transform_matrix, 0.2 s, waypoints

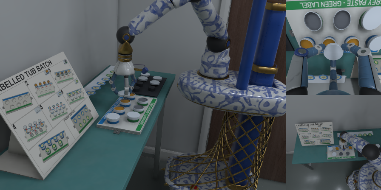R 451 296 81, 0 -1 -100, 58 81 -1, 49, tips 0 -32 147, 28 16 146, -28 16 146. Base. Camera 192 1422 578, 14 -91 -40, -98 -18 6
matrix: -0.811 0.585 -0.005 0.451 0.585 0.811 -0.010 0.296 -0.002 -0.010 -1.000 0.081; gripper: 0.049; thumb: 0.000 -0.032 0.147; index: 0.028 0.016 0.146; middle: -0.028 0.016 0.146
base: 0.000 0.000 0.000

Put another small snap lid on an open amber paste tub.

matrix: -0.828 0.560 0.001 0.453 0.560 0.828 0.000 0.342 -0.001 0.001 -1.000 0.082; gripper: 0.034; thumb: 0.000 -0.027 0.145; index: 0.023 0.013 0.145; middle: -0.023 0.013 0.145
